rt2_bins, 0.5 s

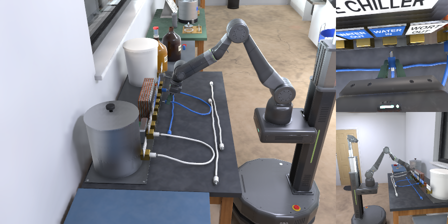R 692 -49 68, 34 0 -94, 1 -100 0, 19. Base. Camera 562 1604 1020, 7 -85 -53, -100 -6 -3

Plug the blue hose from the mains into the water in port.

0 130 128 123 128 128 127 255 128 128 128
